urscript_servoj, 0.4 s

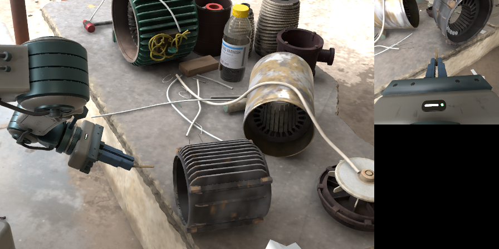R joints -32 94 43 104 25 -95 146, 378 449 63, 86 27 -43, 30 -95 -1, 5. Torso joints 102. Camera 708 -295 794, -21 77 -61, 95 30 6
servoj([-0.5565, 1.6398, 0.7438, 1.8137, 0.4287, -1.6665, 2.5447])
rq_move(242)
set_torso([0.102])

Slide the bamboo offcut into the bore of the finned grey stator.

servoj([-0.3686, 1.5209, 0.5219, 2.0324, 0.1318, -1.5804, 2.6359])
rq_move(241)
